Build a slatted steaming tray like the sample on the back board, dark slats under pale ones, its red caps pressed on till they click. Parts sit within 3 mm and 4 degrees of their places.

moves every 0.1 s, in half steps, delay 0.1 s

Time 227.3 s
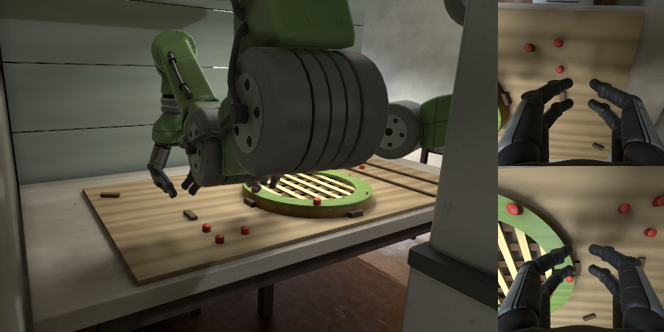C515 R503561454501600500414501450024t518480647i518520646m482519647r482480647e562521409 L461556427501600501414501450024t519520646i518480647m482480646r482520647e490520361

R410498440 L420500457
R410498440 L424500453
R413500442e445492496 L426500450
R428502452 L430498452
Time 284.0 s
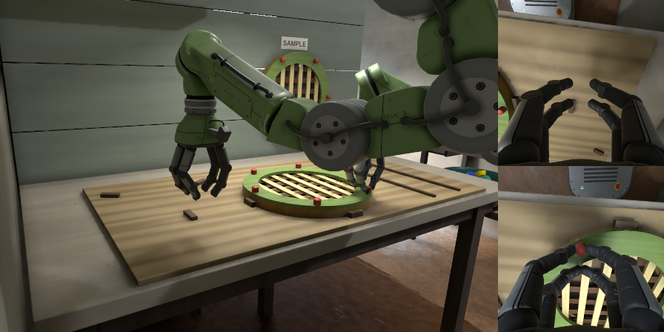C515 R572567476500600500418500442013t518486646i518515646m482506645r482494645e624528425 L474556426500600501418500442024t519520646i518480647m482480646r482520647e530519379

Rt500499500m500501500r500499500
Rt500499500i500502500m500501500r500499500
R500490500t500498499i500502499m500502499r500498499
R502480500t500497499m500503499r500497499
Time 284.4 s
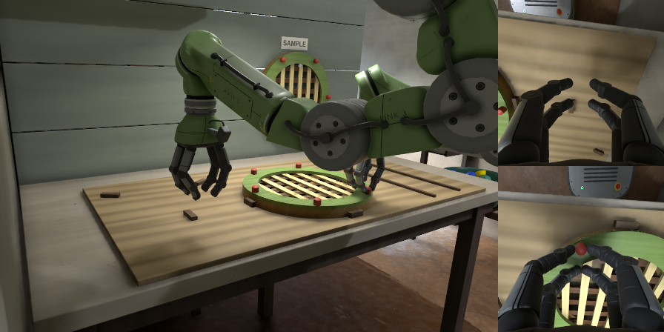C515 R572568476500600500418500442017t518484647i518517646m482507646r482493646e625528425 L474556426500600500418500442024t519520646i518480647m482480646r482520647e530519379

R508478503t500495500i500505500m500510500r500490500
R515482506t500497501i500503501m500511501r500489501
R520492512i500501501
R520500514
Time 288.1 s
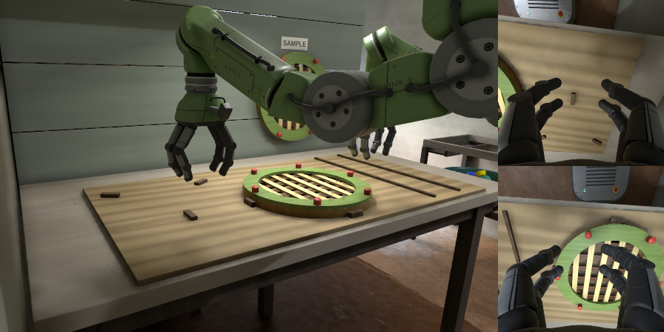C515 R576545479500600500418500442060t518462647i518538647m482538646r482462647e624509425 L474545426500600501418500442059t519538646i518462647m482463646r482537647e530508379

L500498500
hold
hold
hold
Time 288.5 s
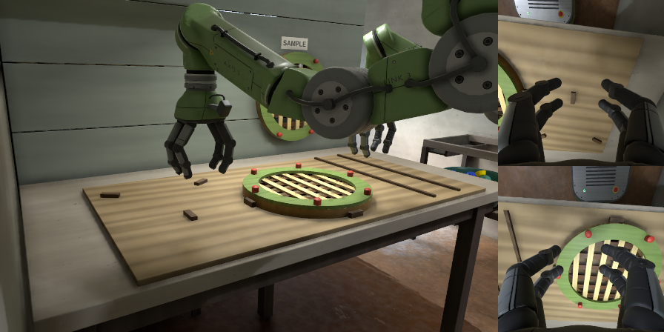C515 R576545479500600500418500442060t518462647i518538647m482538646r482462647e624509425 L474545426500600500418500442059t519538646i518462647m482463646r482537647e530508379

hold
R502498498
hold
hold
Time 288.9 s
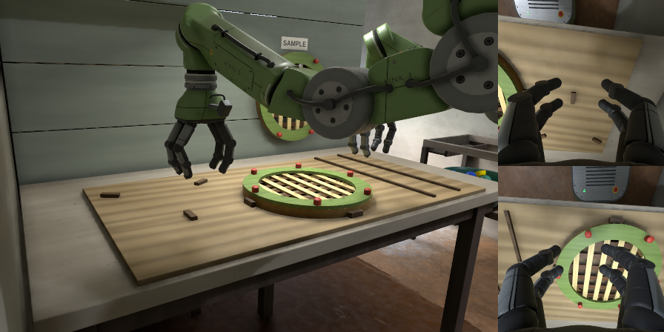C515 R576545479500600500418500442060t518462647i518538647m482538646r482462647e624509425 L474545426500600501418500442059t519538646i518462647m482463646r482537647e530508379

hold
hold
hold
hold
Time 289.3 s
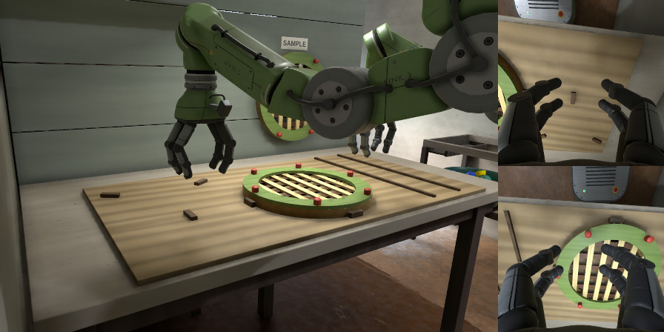C515 R576545479500600500418500442060t518462647i518538647m482538646r482462647e624509425 L474545426500600500418500442059t519538646i518462647m482463646r482537647e530508379

done
